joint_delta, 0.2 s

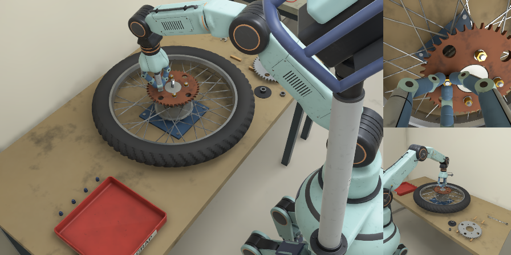R joints -10 39 63 -6 72 167, 582 88 145, -6 -8 -100, -90 -43 9, 8, tips 0 -12 146, 11 6 146, -11 6 147. Torso joints 194. Base. Camera -168 777 1083, 44 -49 -75, -76 -66 -1

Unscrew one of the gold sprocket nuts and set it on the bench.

R500501500498501273492t500507496i491495495m511494494 B500500500
